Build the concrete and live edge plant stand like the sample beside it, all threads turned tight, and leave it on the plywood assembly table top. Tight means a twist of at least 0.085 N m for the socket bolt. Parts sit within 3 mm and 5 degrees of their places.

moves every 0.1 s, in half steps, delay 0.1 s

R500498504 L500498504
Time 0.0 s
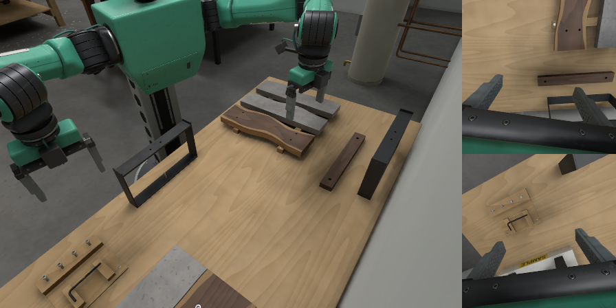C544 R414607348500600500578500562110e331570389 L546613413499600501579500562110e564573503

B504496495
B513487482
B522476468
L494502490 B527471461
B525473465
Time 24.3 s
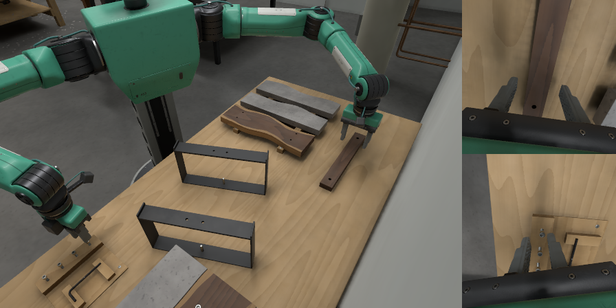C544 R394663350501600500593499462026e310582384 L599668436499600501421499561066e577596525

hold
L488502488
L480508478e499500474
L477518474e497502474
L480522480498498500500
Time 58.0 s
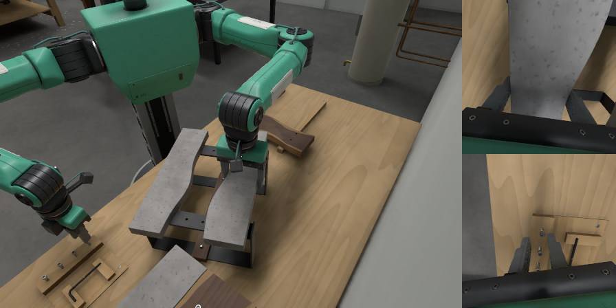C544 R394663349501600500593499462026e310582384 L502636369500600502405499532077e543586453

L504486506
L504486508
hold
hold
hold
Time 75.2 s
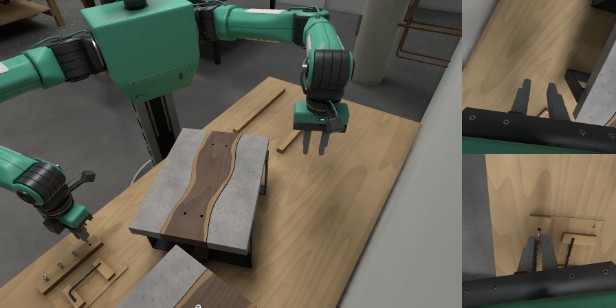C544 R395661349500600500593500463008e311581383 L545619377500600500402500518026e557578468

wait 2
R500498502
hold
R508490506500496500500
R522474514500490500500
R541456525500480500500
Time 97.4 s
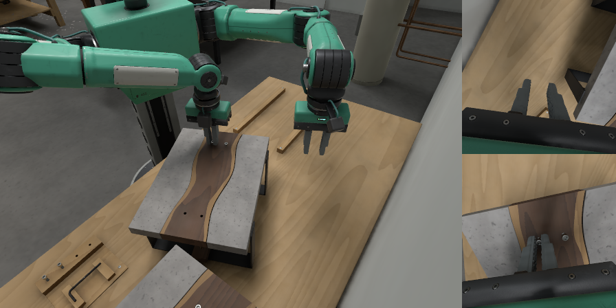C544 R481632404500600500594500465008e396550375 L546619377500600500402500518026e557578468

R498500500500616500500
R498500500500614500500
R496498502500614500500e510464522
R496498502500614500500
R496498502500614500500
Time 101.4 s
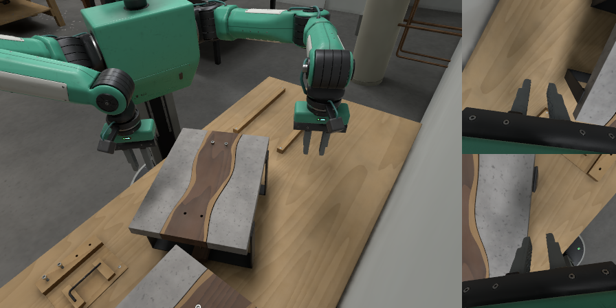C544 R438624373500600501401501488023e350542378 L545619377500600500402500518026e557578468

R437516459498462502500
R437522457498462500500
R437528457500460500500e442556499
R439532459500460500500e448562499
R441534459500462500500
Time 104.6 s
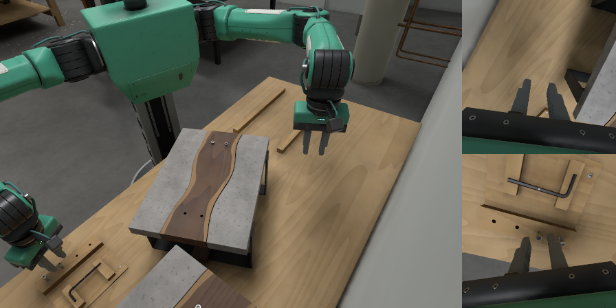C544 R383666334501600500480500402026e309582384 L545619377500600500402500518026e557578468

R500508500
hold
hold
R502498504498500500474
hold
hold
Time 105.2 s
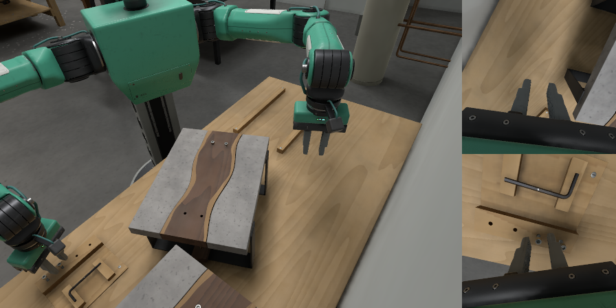C544 R383668333500600500480500402018e310582384 L545619377500600500402500518026e557578468

hold
R500490502
R500476502
R500466502
R500466502
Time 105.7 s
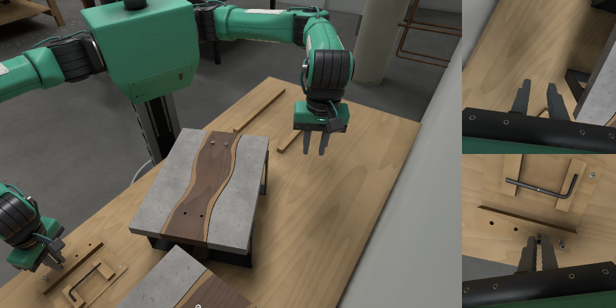C544 R383666333500600500480500402009e310582384 L545619377500600500402500518026e557578468

R500476504
R500488504
hold
hold
R512486502500490500500
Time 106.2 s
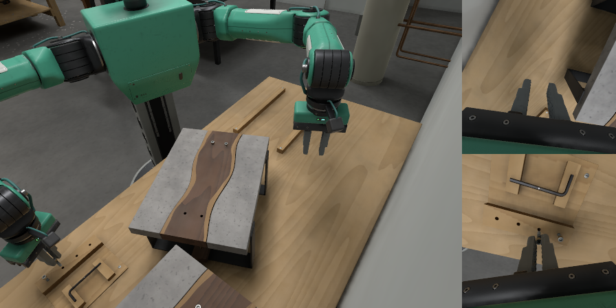C544 R383661333500600500480500402009e309581385 L545619377500600500402500518026e557578468

R526474505500480500500
R538460507500472500500
R546452507500466500500
R550448507500462500500
R550448507500462500500
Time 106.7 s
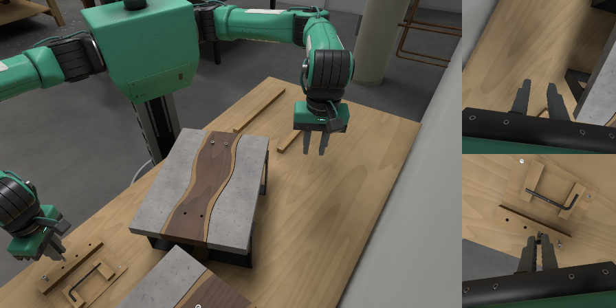C544 R390654334500600500499500400009e312579382 L545619377500600500402500518026e557578468

R550450509502462500500e536472481
R550448507500460500500
R550446507500462500500
R550448507500462500500
R552448509500462498500
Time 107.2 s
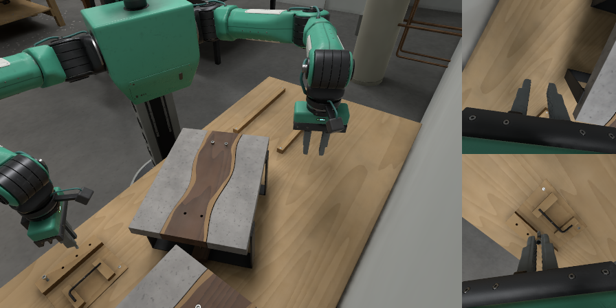C544 R403641335500600500534500406009e321573378 L545619377500600500402500518026e557578468

R550448509500462500500
R550448507500462500500
R550448507500460500500
R550448507500460500500
R550450509500462500500e548474487
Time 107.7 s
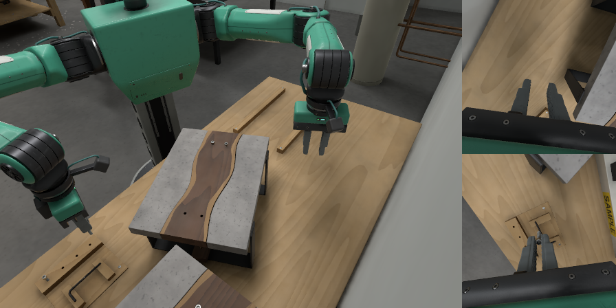C544 R416628337500600501565500424009e331567374 L545619377500600500402500518026e557578468

R552454509500462500500e552474487
R554458509500462500500e554478487
R558466507500462498500e554484487
R560472509500462498500
R562480509500460500500
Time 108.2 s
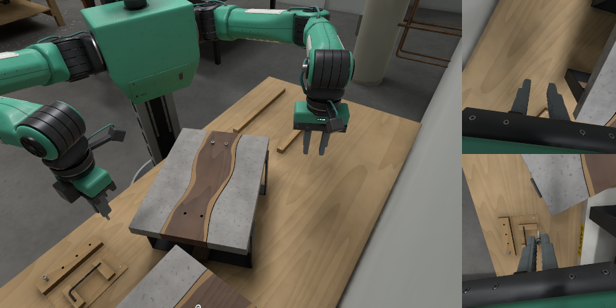C544 R430617338500600501587500451009e343561371 L545619377500600500402500518026e557578468

R564484509500462500500
R566490509500462500500
R568494509498462500500
R570498509498462498500
R570500509500460498500
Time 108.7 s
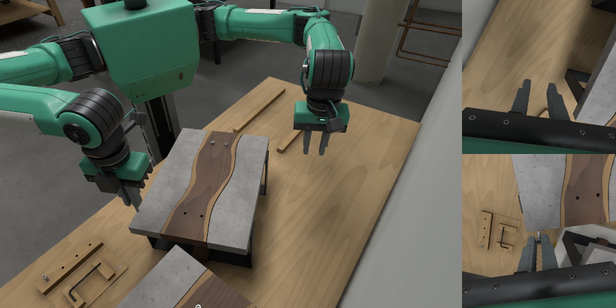C544 R447614340500600501599501484009e358560368 L545619377500600500402500518026e557578468

R570498509500460500500
R568498509500462500500e574500500
R568498509500462500500
R568498509500462498500
R564508509500464498500
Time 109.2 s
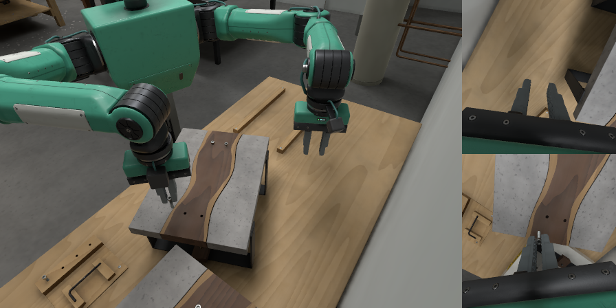C544 R466614342500600501598500520009e376560368 L545619377500600500402500518026e557578468

R554518509498470500500
R534532507498480500500
R514540504
R502528500500498498500
R498510502
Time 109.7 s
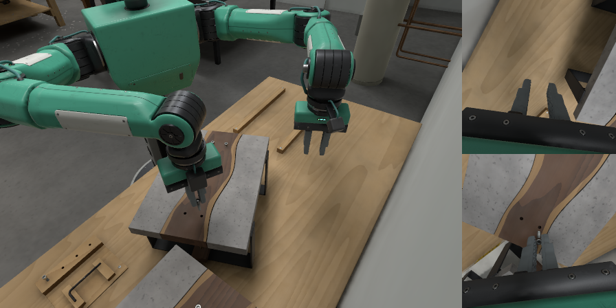C544 R478621343500600500591500542009e387564368 L546619377500600500402500518026e557578468

hold
hold
hold
hold
R496498500
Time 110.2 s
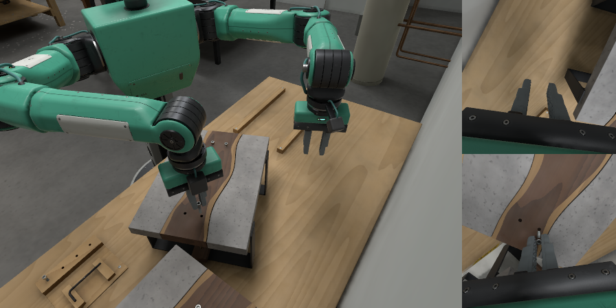C544 R478622343500600501591499542009e387565368 L546619377500600500402500518026e557578468

hold
hold
hold
R500508504
R502516504500498502500
R500520504
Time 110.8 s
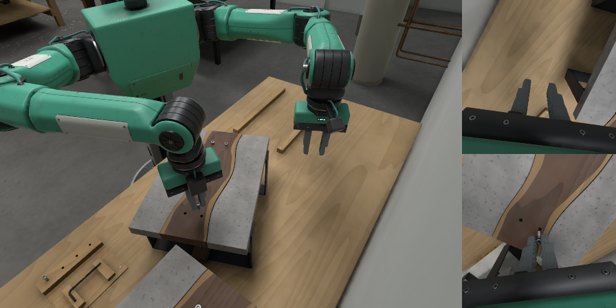C544 R478622343500600501591499542009e387565367 L545619377500600500402500518026e557578468

R500518502
hold
R498502502
hold
hold
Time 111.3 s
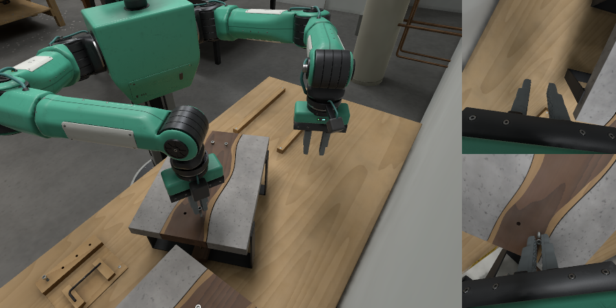C544 R478627344499600501590500543009e387567367 L545619377500600500402500518026e557578468

R498512502
R498526502
R498528502
R498518502500508498500
R498506502498546498500e504494502
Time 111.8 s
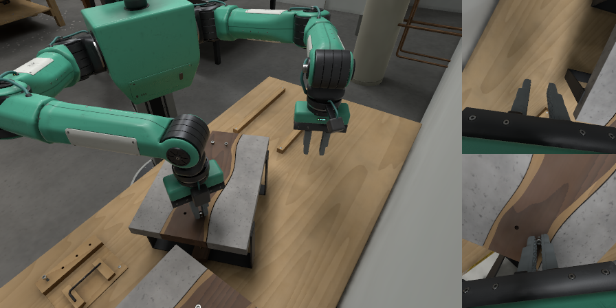C544 R478632344500600501591500542009e387569367 L546619377500600500402500518026e557578468

R498502502498588500500
R498502502500610502500
R498502502500616500500
R498502502500616500500e508488504
R498502502500616500500
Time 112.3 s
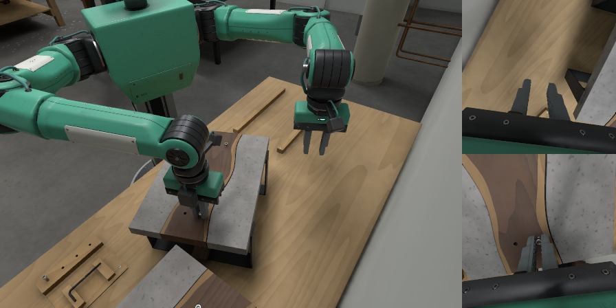C544 R478632344500600500596500471009e387567367 L546619377500600500402500518026e557578468

R498502502500614502500
R498500502500616500500
R498500502500614500500e510486506
R498500502500616500500
R498500502500616502500
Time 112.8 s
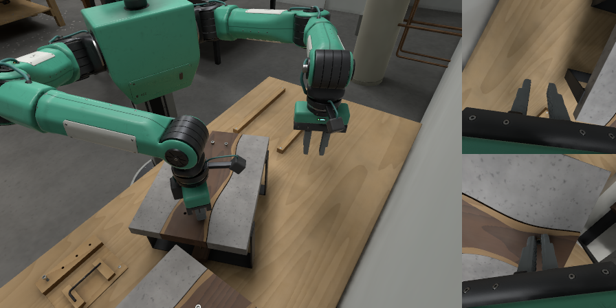C544 R478632343500600501513501401009e388562368 L545619377500600500402500518026e557578468

R498500502500616502500
R498500502498614500500e514482508
R498500504498614500500
R498500504500614500500
R498500504500614502500
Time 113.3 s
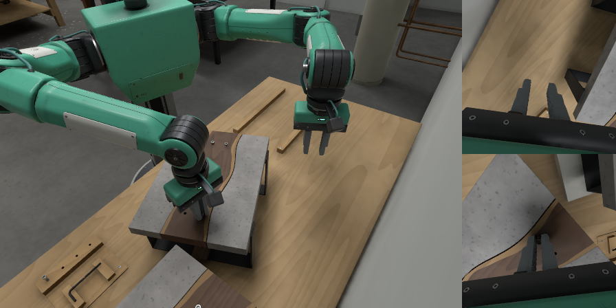C544 R478632343500600500420500439009e390557370 L545619377500600500402500518026e557578468

R498500504500614502500e520484510
R498500504500614500500
R498500504500616500500
R498500504500614500500e512500502
R498500504500614502500
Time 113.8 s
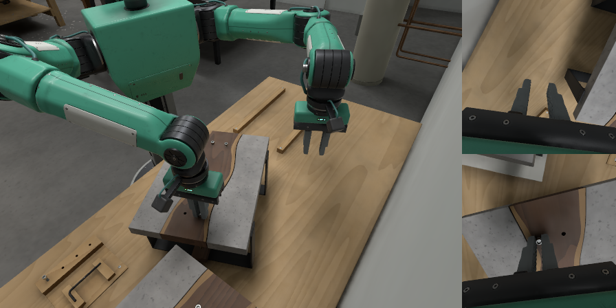C544 R478632343500600500407500538009e392552373 L545619377500600500402500518026e557578468

R498500504500616500500e506512496
R500500504500614500500
R500500504500606500500
R500500504500568500500
hold
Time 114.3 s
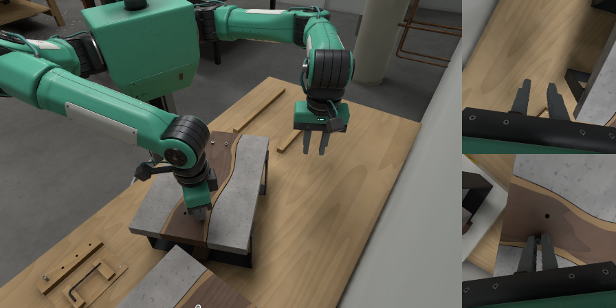C544 R478632343500600500481500598009e393550374 L545619377500600500402500518026e557578468

hold
hold
R500500504500500500511
hold
hold
hold
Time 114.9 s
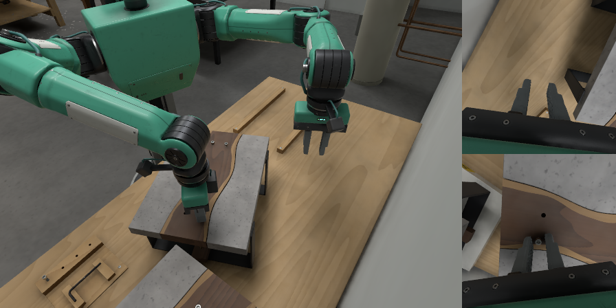C544 R478632344500600500486500599020e393550374 L545619377500600500402500518026e557578468

R498496500500474500500
R498494500500430500500
R498494500500398500500
R498494502502386500500
R498494502502386500500
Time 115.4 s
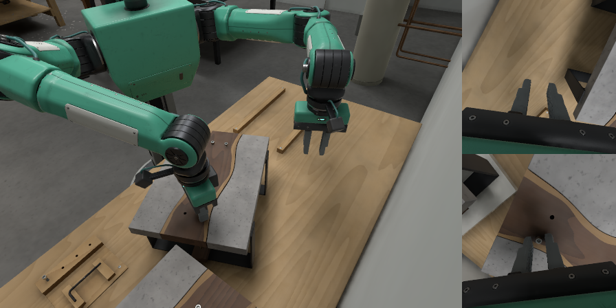C544 R478632344500600500446500584020e392552373 L545619377500600500402500518026e557578468

R498494502500386500500
R498494502500386500500
R498494502500386498500e498520492
R494484502500410498500
R488462500500450500500
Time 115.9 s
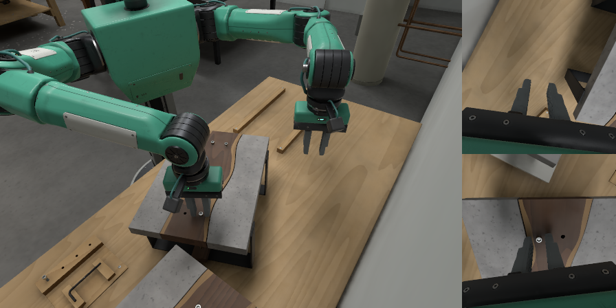C544 R478631344500600500400500496020e389558370 L545619377500600500402500518026e557578468

R470454497500474500500
R444468493500474500500
R424488488500466500503
R416494486500462500500
R418498486500462500500
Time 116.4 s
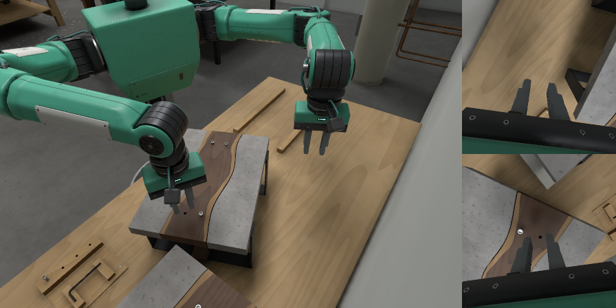C544 R467623342500600500409500459023e378556369 L546619377500600500402500518026e557578468

R418498488500462500500
R418498488500462500500e432508501
R418498488500462502500e436508503
R418500488500462502500e436512505
R420504488500462500500e436514507
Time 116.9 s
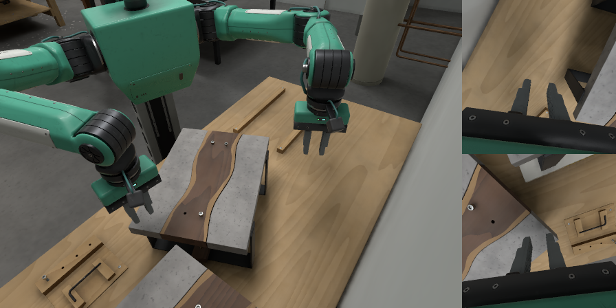C544 R446623338500600500428500430023e358558369 L545619377500600500402500518026e557578468

R422508486502462500500
R422512486502462500500
R426518488500462500500
R426524490500462500500
R428530491500462502503
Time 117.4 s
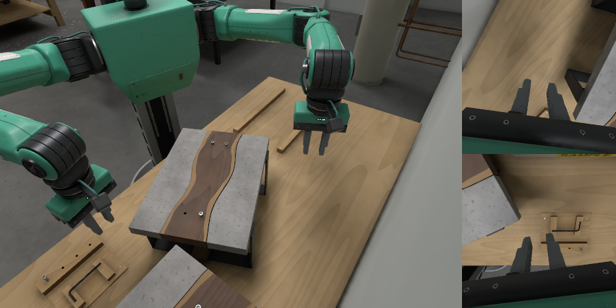C544 R425626334500600500457500410023e340563372 L545619377500600500402500518026e557578468

R430534491500462502500
R432538491500462500500
R432540491500462500500e456524515
R430540489500462500500e458522517
R432540491500460500500
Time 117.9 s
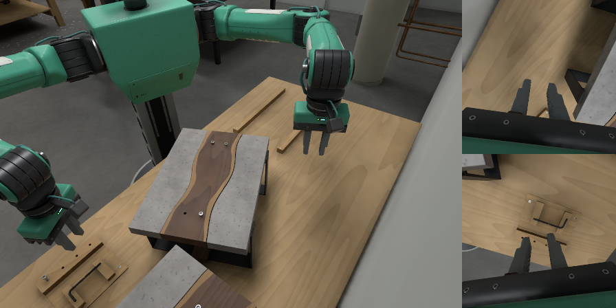C544 R407636331500600500490500400026e325570376 L545619377500600500402500518026e557578468

R430542491500460500500
R430540491500462500500
R430540491500462500500
R432540491500462500500
R438542491500464500500
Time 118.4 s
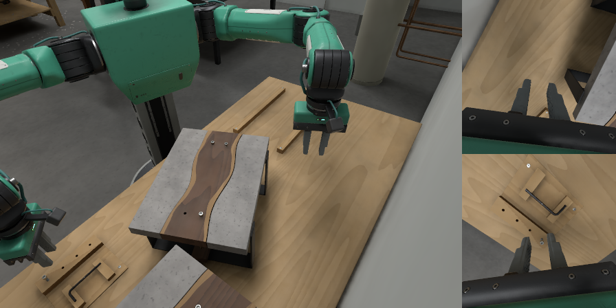C544 R389647327501600500526500403026e313578382 L545619377500600500402500518026e557578468

R448548493500470502500
R462552495498478502500e494508504
R480552500e502504498
R496534500500498500500e506510494
R500516502e508508492
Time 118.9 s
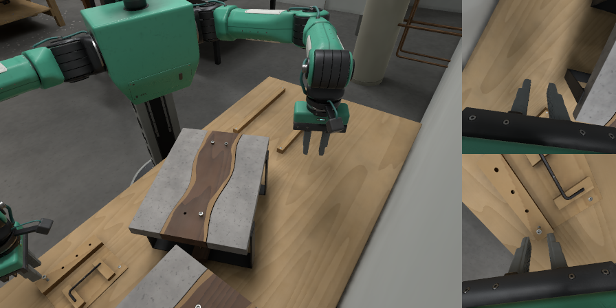C544 R377661325500600500547500412026e308582385 L545619377500600500402500518026e557578468

Re504502496
hold
hold
hold
hold
R502496502
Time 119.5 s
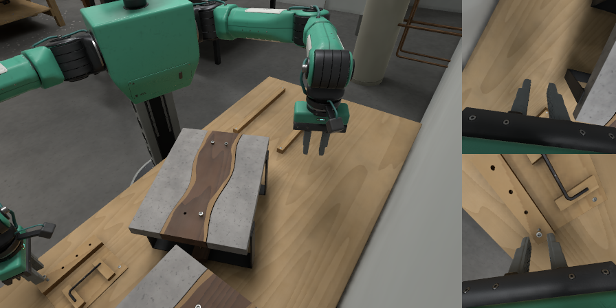C544 R376663325500600500547500412026e309583385 L545619377500600500402500518026e557578468

R504496504
hold
hold
hold
R500508502498498500500
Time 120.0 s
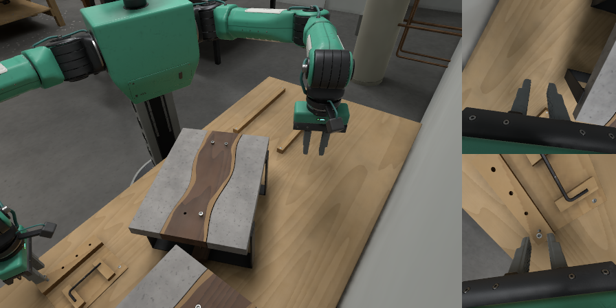C544 R377663325500600501547500412026e309583385 L545619377500600500402500518026e557578468

R502518502
R502522502
R502518502
R500508502
hold
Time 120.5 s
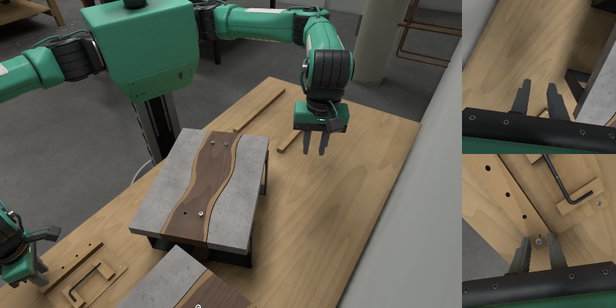C544 R377668325500600500548500412026e309584384 L545619377500600500402500518026e557578468

hold
R500498502500500498474
hold
R500498502500500500500
hold
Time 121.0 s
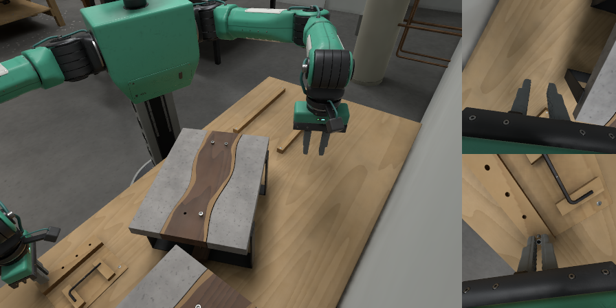C544 R377668325501600500548500412008e309584384 L545619377500600500402500518026e557578468

R500490504
R500476504
R500466502
R502466502
R502474502
hold
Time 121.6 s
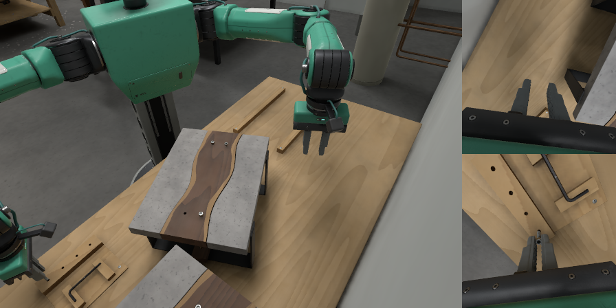C544 R377663325501600500548500412008e308583385 L545619377500600500402500518026e557578468

hold
hold
hold
R514482506500492500500 L488498508500492500500
R530466511500482500500e518482488 L476498514500482500500
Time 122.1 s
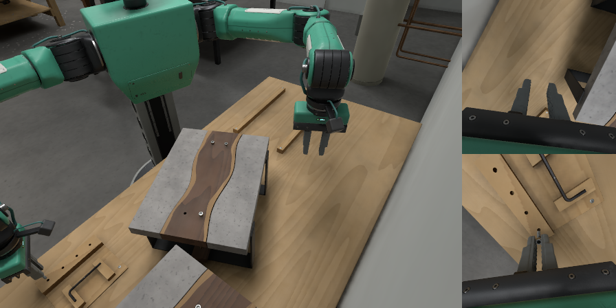C544 R377661325501600500548500413008e308583385 L545619377500600500401500517026e557578468

R548448513500474500500 L462498519498472500500
R560436515500468500500 L454498523498466500500
R566430517500464500500 L447496525500462502500
R564432517500462500500 L447498525500462502500
R564432515500462500500 L447500525500462500500
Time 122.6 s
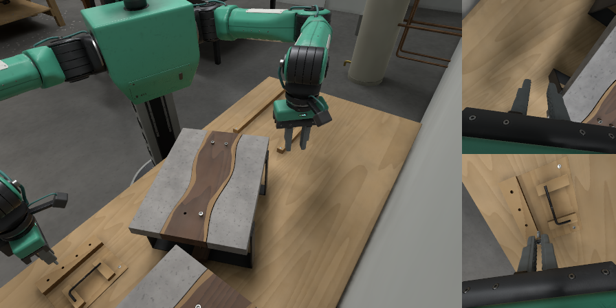C544 R391647329501600500570500429008e314578382 L534619382500600500401500489026e558578470

R566428517500462500500 L445500527500462500500e498490498
R566430517500462500500 L447498527500462500500e498492498
R566430517500462500500 L447496525500462502500e498496498
R566434517500464500500 L447498525500462502500
R570436519500462500500 L445498525500460502500
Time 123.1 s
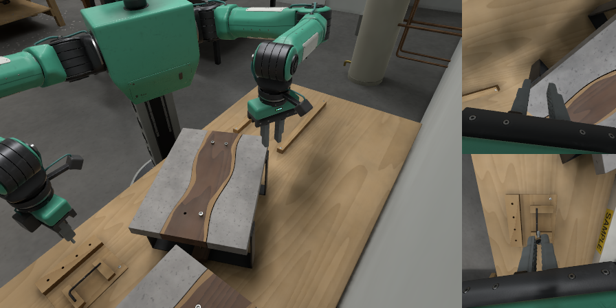C544 R408629332500600500590500457008e324570377 L520619388500600500410500456026e559577471

R572442519500462500500e558464483 L445498525500460500500
R574450520500462500500 L447498525500462500500
R578460520498464500500 L447498525500462502500
R582468520498462500500 L447498525500462502500
R584478522500462500500 L447498525502462500500
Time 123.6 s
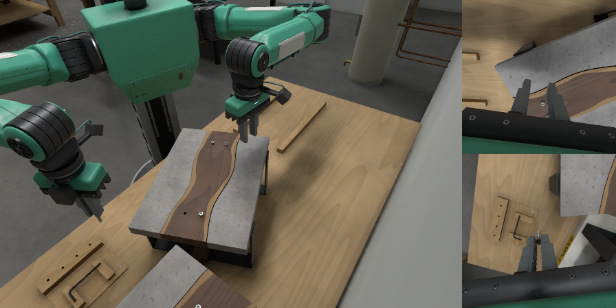C544 R427617337500600500600500490008e339562372 L505619394500600500432500427026e558576470

R586484522500462498500 L445498525502462500500
R590492522500464498500 L445498525500462500500
R592494524500464500500e586490490 L447498525500460502500
R594498524500462500500e590492492 L447498525500460502500
R592500524498462500500 L447500525500462500500
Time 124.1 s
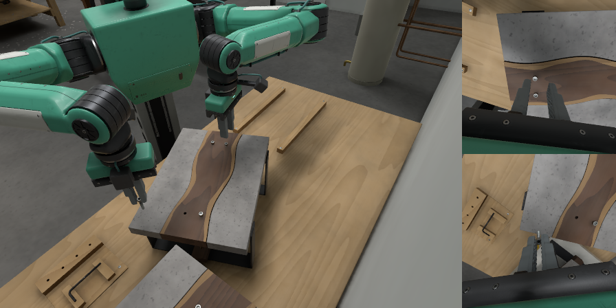C544 R451614342500600500597500524008e358560369 L491619400500600501461501408026e555574467

R584510522500466500500 L450508523500466500500
R570518517500472498500 L458522521500470500500
R542532511500482498500 L476534514500482502500
R518538506 L490540506500492502500
R504526502 L498526502500498500500
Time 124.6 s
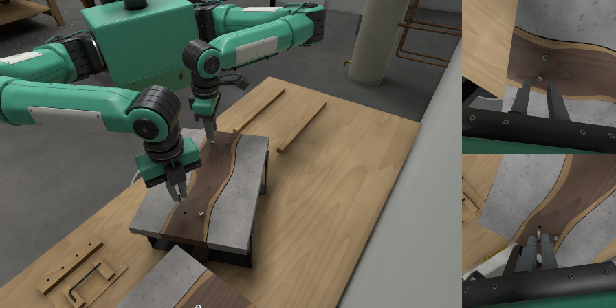C544 R468619346500600500588500548008e376561367 L481624404499600501485500401026e552574464

R500508502 L498510502
hold
hold
hold
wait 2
R498498502 L500498500
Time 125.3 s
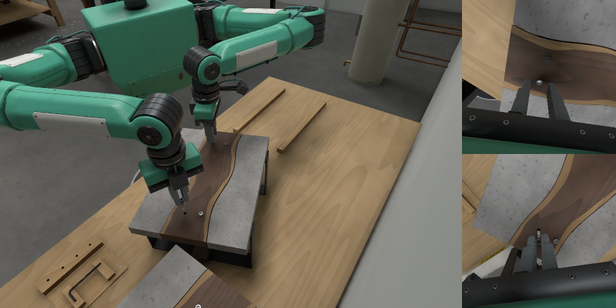C544 R468622346501600500588499547008e377563367 L481627404499600501485501401026e552576463

hold
hold
hold
R500508500
R502518500498498502500
R500522500
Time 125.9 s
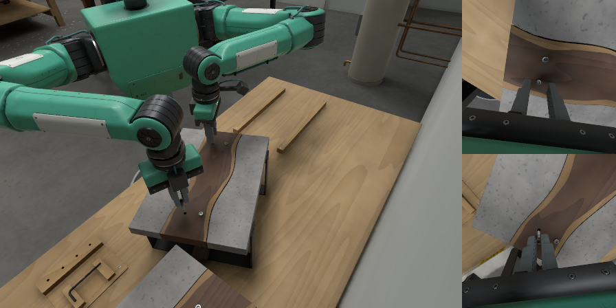C544 R468623346500600500588499548008e376563367 L481627404499600501485501401026e552576463

R500518502500500500500
R500510502
hold
hold
R498512504
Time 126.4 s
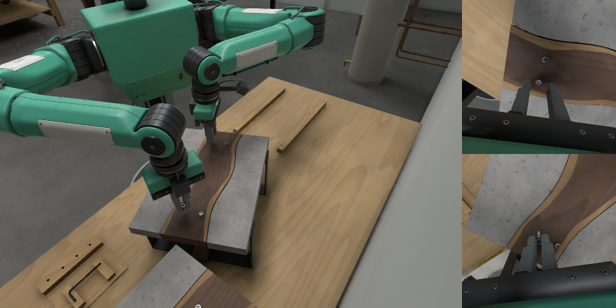C544 R468627346500600500588500548008e377565366 L481627404499600501485501401026e552576463

R498526504e504510498
R498526502e506508498 L498500502
R500516502500506500500
R500508502500544500500
R500502502498588500500
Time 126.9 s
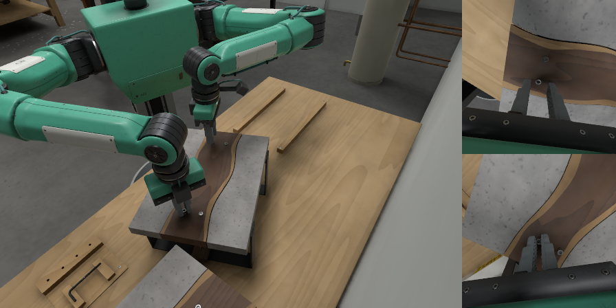C544 R468631346500600500589500547008e377567366 L481627404499600501485501401026e552576463

R500500502498610500500e508488504
R500500502500616500500
R500500502500616500500
R500500502498614500500e512486504
R500500502498616500500 L500498502
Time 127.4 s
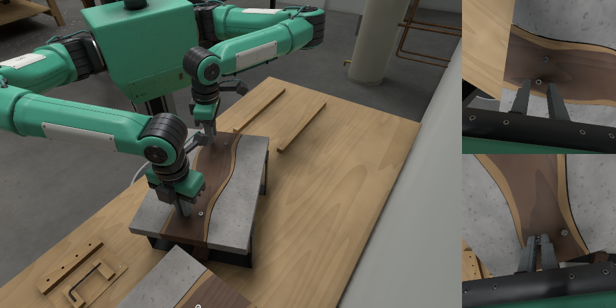C544 R468632346500600500586500448008e378564367 L481627404499600501485501401026e552576463

R500500502500616500500
R500500502500616500500e510484506
R500500502498614500500
R500500502498616500500
R500500502500616498500e512480508
